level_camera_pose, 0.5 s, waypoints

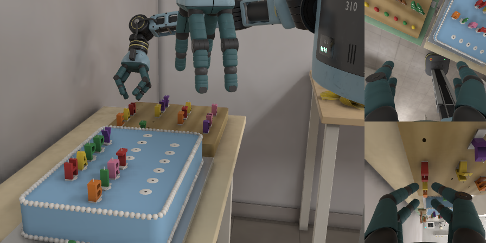R -152 353 1337, -12 81 -58, 98 0 -21, 22, tips 18 -19 131, 19 19 131, -19 19 131, -19 -19 131. L 30 129 610, 0 100 0, -20 0 98, 112, tips 19 66 131, 19 -66 131, -19 -66 131, -19 66 131. Base. Camera 1314, 0 31 95, 100 -1 0
R462588584488581442598500479022t500500500i500500500m500500500r500500500 L507532402500600500480500598112t500500500i500500500m500500500r500500500 B500500500

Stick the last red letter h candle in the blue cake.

R462594584488581442598500479022m500499500r500501500 L507532403500600500480500598112
